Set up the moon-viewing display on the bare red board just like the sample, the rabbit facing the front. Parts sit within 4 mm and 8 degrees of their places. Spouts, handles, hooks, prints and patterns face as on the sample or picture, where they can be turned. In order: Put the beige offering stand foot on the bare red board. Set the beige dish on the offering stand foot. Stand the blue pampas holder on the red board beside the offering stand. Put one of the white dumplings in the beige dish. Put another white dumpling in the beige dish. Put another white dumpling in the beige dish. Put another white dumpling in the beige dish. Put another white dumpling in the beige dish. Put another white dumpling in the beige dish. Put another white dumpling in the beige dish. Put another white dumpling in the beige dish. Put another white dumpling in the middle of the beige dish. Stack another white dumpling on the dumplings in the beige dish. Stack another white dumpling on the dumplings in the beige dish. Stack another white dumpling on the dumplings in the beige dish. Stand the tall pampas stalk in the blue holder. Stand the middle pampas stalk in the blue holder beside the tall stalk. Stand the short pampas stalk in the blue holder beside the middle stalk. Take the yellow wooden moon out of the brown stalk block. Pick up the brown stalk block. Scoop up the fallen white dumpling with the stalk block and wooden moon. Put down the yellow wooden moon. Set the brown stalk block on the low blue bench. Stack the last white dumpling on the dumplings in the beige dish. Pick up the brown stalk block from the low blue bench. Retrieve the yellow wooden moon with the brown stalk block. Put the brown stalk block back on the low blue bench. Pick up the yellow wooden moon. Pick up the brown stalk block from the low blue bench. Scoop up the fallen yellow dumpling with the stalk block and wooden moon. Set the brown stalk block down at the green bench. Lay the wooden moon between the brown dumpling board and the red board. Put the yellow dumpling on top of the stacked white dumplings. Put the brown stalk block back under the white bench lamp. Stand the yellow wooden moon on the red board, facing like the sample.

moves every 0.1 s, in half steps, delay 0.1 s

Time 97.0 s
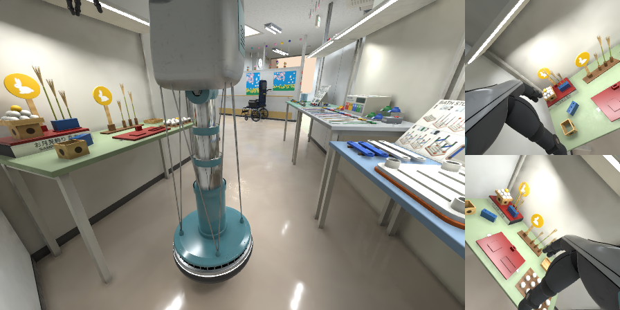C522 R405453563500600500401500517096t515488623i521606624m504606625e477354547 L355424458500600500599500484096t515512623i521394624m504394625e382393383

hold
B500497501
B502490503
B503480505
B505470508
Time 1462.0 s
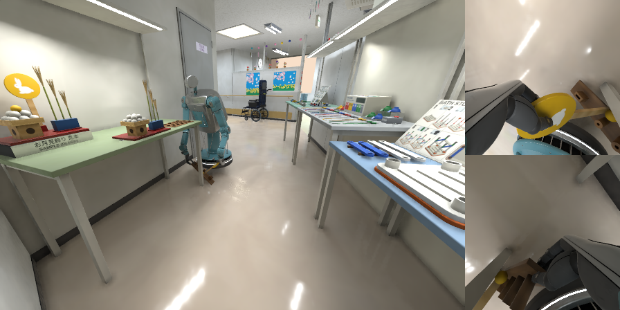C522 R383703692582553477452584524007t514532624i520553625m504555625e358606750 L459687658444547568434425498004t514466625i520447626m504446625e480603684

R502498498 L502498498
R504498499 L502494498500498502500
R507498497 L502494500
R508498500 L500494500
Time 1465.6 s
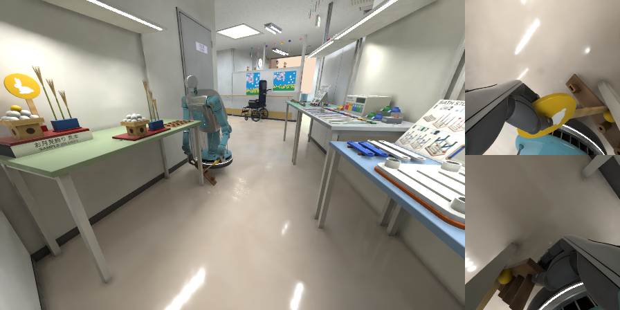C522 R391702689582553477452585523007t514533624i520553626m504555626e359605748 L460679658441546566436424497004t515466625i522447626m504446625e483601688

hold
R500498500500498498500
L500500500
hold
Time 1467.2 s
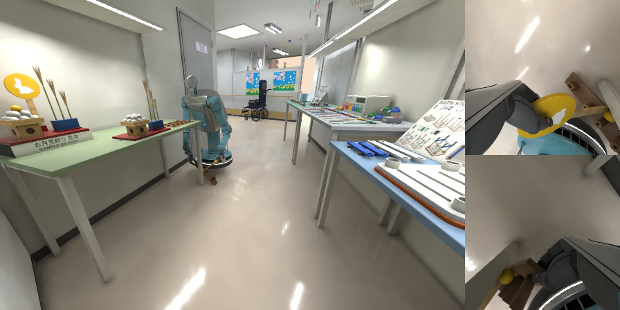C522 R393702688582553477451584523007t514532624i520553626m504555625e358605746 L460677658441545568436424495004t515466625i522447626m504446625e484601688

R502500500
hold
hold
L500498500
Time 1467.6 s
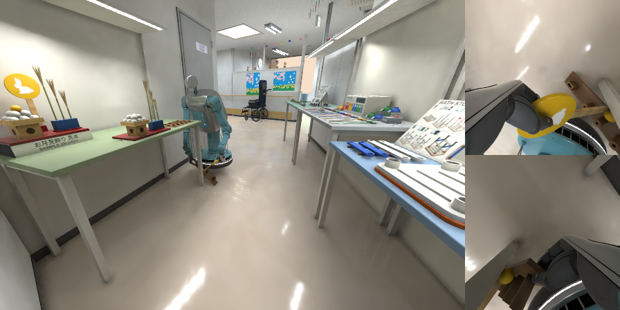C522 R394702688582553478452584523007t514532624i520553626m504555626e359605746 L460676658441544568436424494004t515466625i522447626m504446625e484601687

R502498498t504535484i499479490e493500496
R505496497e493498496 L500496498
R505496497e495498495 L500494498
R507498497e497498495 L502494498500502502500
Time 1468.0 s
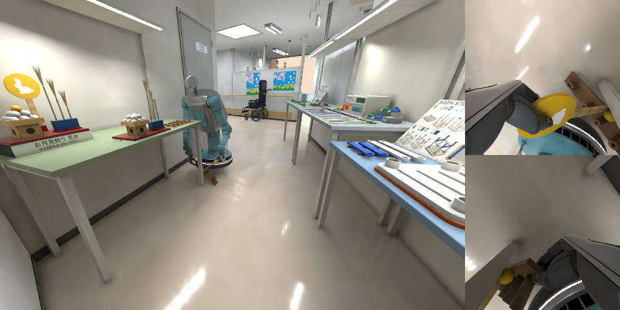C522 R394702688582553478451584523007t514532625i521553626m504555626e358605745 L460676657441544568436424494004t515466625i522447626m504446625e484601687

R509498498e495500495 L502496498
R507498497e495500495 L501496496502502502500
R505496497498500498500e495498495 L501494496t502483494
R505496497e495498495
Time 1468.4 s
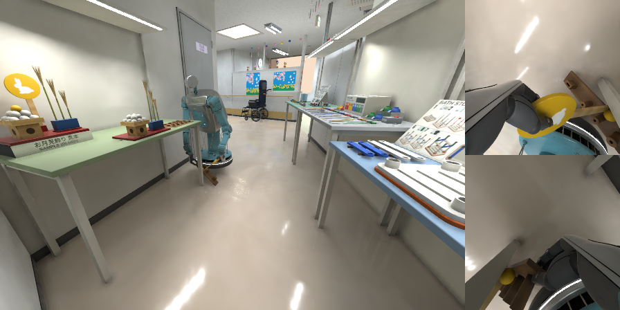C522 R396702687582553478451584523007t514532625i521553626m504555626e357604744 L461675657442544569436423495004t515466625i522447626m504446625e484601687

R504498499e495500497 L500496498
hold
hold
hold
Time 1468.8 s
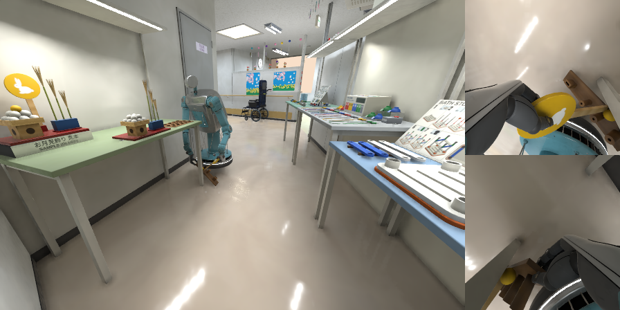C522 R396701687582553477452585522007t514532625i521553626m504555626e357604743 L461674656442543569437423495004t516465625i522447626m504446625e484601687

R502498500 L502498500
R504498499
R506498499e495498493 L502496500500502502500
R507498497500502498500e494498491 L502496500
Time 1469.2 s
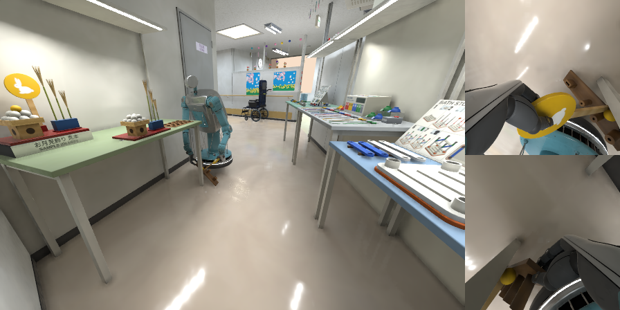C522 R397701687582553477452585522007t514532625i521553626m504555626e357604743 L461674657442543569437423495004t516465625i522447626m504446625e484601687

R507498497e495498493 L502494498
R509498498e497498493 L502494498500500502500
R508498500e497498493 L504494499
R506498499e499498496 L504496501498500502500
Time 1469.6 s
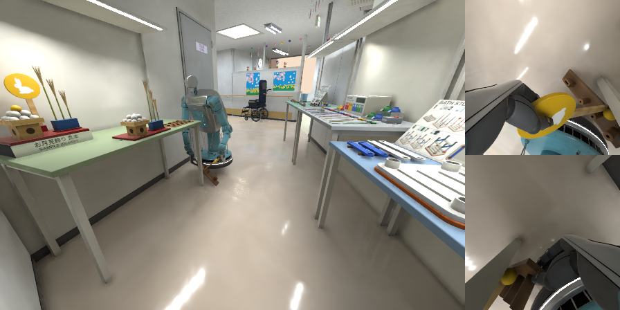C522 R398701686582553477452584523007t514532625i521553626m504555626e356603741 L461673656442543569437422496004t516465625i522447626m504446625e485601687

R505498497501502496500e499500496 L502496498
R504498499e497500495 L500498500500502502500
Re496500499 L500498500
hold
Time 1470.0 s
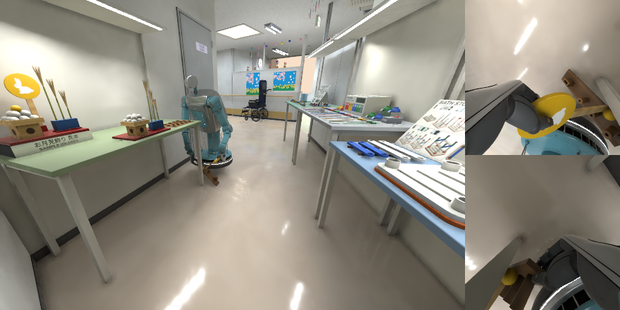C522 R400701686582553477453585524007t514532625i521553626m504555626e356603740 L462672656442543569438422497004t516465625i522447626m504446625e486600688

hold
R500498500
hold
hold
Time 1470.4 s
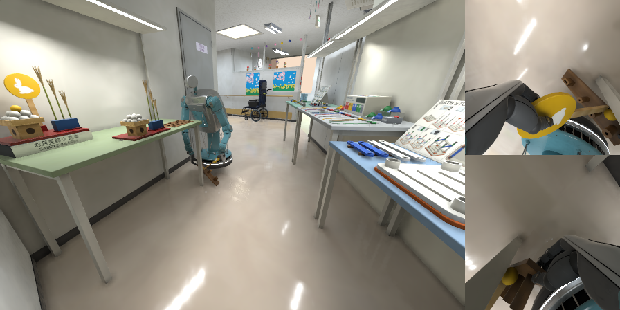C522 R400701686582553477453585524007t514532625i521553626m504555626e356603740 L462672656442543569438422497004t516465625i522447626m504446625e486600687

hold
R500498498e493498493
Re492496490 L500500498500498500500
R500498498 L502500498
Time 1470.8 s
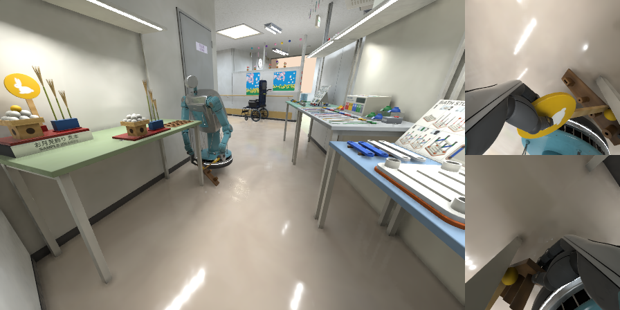C522 R400701686582552477453585524007t514532625i521553626m504555626e356602739 L462672656442543569438422497004t516465625i522447626m504446625e486600687

R502498498498500498500
R503498496 L502498500500500502500
hold
R500498498 L500500498
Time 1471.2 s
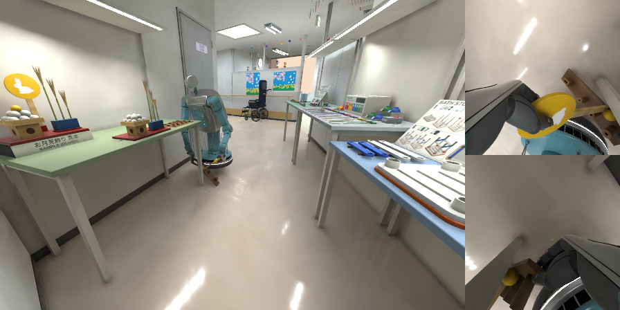C522 R400701685582552476453585524007t514532625i521553626m504555626e356602738 L462672656442543569438421496004t516465625i522447626m504446625e486600687

hold
hold
hold
R500498498
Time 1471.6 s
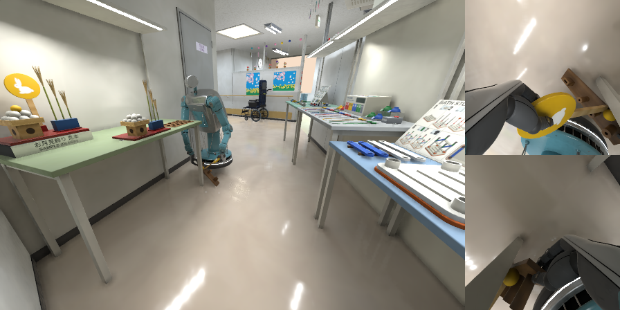C522 R400701685582552476453585524007t514532625i521553626m504555626e356602738 L462672656441543569438421497004t516465625i522447626m504446625e486600687

hold
hold
R500498498 L502498500
hold
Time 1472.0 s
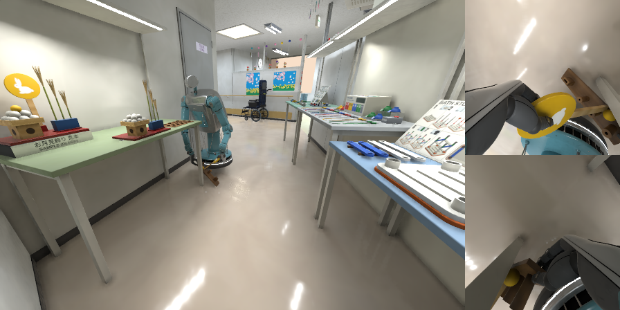C522 R400701685582552476453585524007t514532625i521553626m504555626e356602738 L462672656441543569438421497004t516465625i522447626m504446625e486600687

R500496498 L502500500
R500498498
R500498498 L502500500
R500498498499500496500
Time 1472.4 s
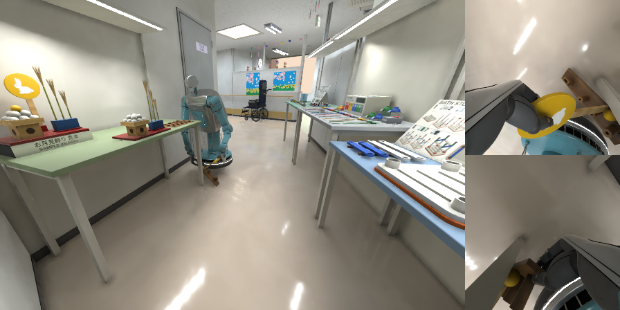C522 R400701684582552476453585524007t514532625i521553626m504555626e356602737 L463672656441543569438421497004t516465625i522447626m504446625e486600687

hold
hold
R502498500
hold
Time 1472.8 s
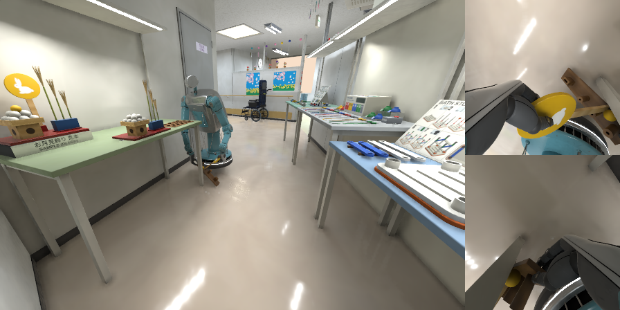C522 R400701684582552476453585524007t514532625i521553626m504555626e357602737 L463672656441543569438421497004t516465625i522447626m504446625e486600687

hold
R500498500
hold
R500500498500500498500 L502502500
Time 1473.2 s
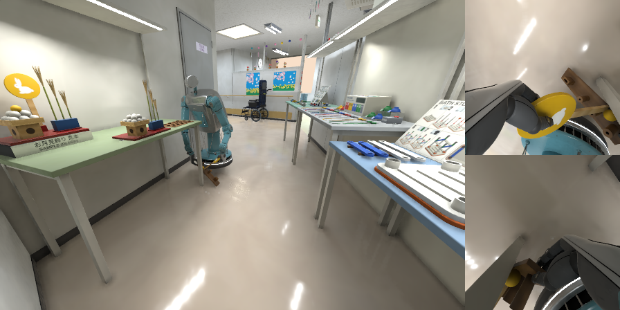C522 R400701684582552476453585524007t514532625i521553626m504555626e357602737 L463672656441543569438421497004t516465625i522447626m504446625e486600687

hold
R500500498t505535484
L500500500
R500500498 L502502500
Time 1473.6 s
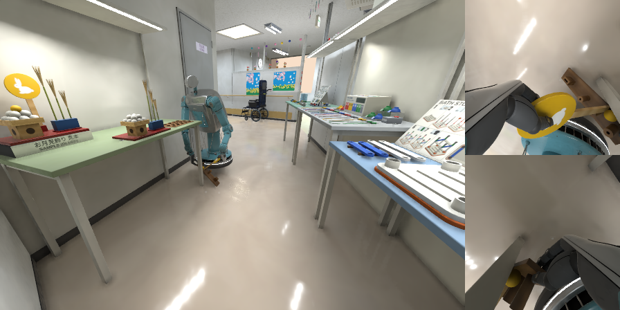C522 R400701684582552477453585524007t514532625i521553626m504555626e358601736 L463672656441543569438421497004t516465625i522447626m504446625e486600687

R498500498
hold
L500500500
hold
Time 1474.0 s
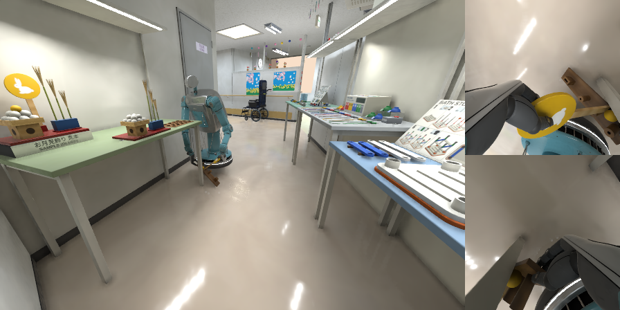C522 R400702683582552477453585524007t514532625i521553626m504555626e358601735 L463673656441543569438421497004t516465625i522447626m504446625e486600687

hold
R500500500 L502500500498500500500
hold
L500502500
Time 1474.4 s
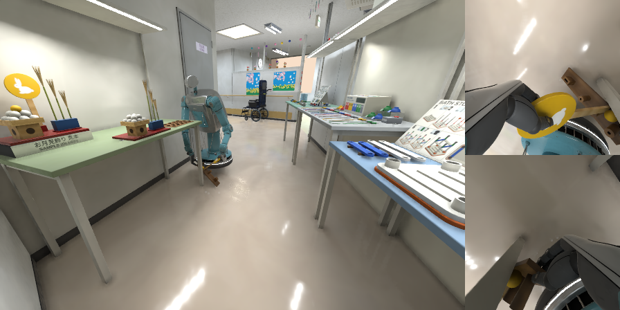C522 R400702683582552477453585524007t514532625i521553626m504555626e359601735 L463673656442543569438421497004t516465625i522447626m504446625e486600687

L500502498
L500502498
R500500498
L500502500
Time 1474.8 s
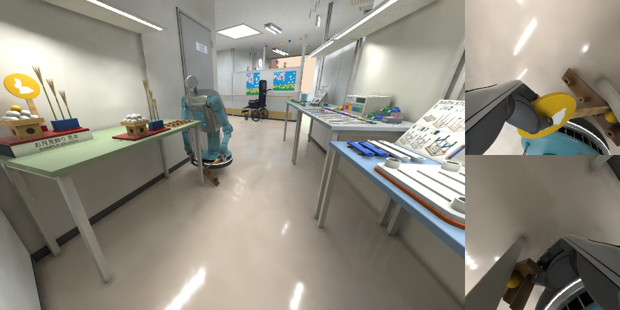C522 R400702683582552477453585524007t514532625i521553626m504555626e359601735 L464673656442544568438421497004t516465625i522447626m504446625e486600687

L502502500500502498500
hold
L500500498
hold
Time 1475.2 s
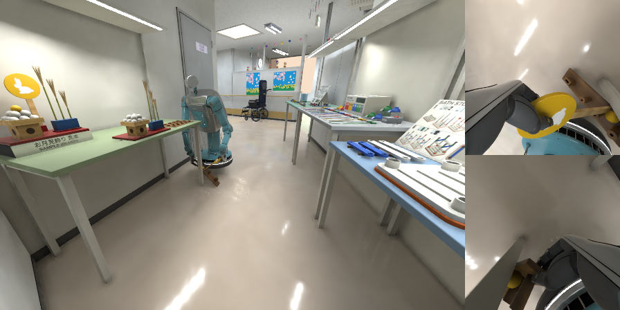C522 R400702683582552477453585524007t514532625i521553626m504555626e360601734 L464674656443544569437422498004t516465625i522447626m504446625e486600687

hold
hold
L500500500
L502502500
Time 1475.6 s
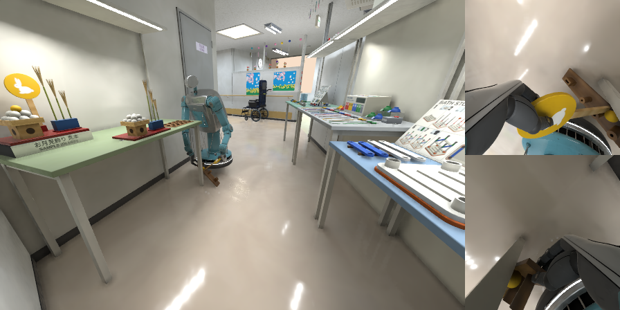C522 R400702683582552477453585524007t514532625i521553626m504555626e360601734 L464674656443544569437422498004t516465625i522447626m504446625e486600687

L502502498
L505502497
L505504497
L507506497
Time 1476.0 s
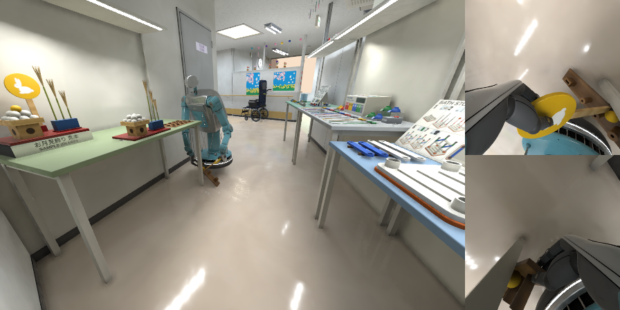C522 R400702683582552477453585524007t514532625i521553626m504555626e360601734 L464674655443544569437422498004t516465625i522447626m504446625e486600686

L507506497t500483494m500505498
L507504497
L507504497
L507506497
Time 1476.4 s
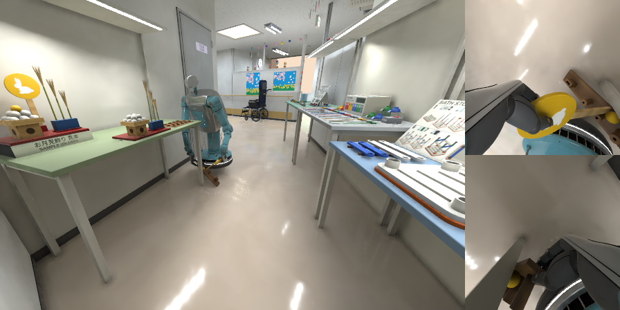C522 R400702683582552477453585524007t514532625i521553626m504555626e360601734 L466675655443544569438422498004t515465624i522447626m504446625e486600685

L507506497
L507504497
L507504497
L507506497
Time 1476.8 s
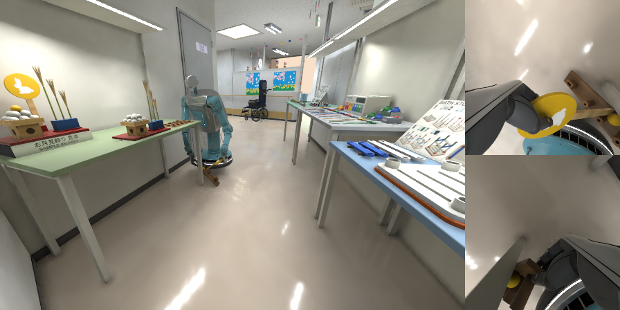C522 R400702683582552477453585524007t514532625i521553626m504555626e360601734 L467676654443544569437422498004t515465624i522447626m504446626e487600684

L506504499
L504504499
hold
R500500500 L502502498
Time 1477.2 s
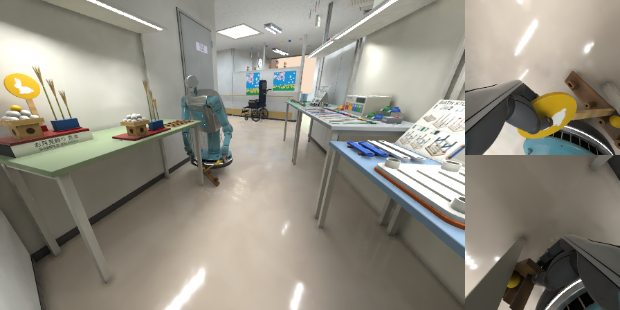C522 R400702683582552477453585524007t514532625i521553626m504555626e360601734 L468677654443544569437422498004t515465624i522447626m504446626e487600683

hold
hold
hold
L502498498
L507496497
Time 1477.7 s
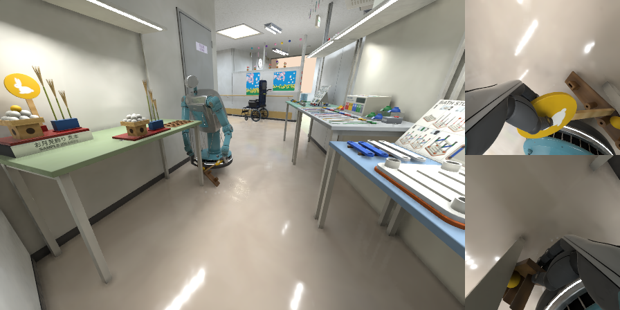C522 R400702683582552477453585524007t514532625i521553626m504555626e360600734 L469678654443544569437422498004t515465624i522447626m504446626e487600683

L511492496
L515490495
L522486494
Rt505535484i498478490m501489495 L526484493
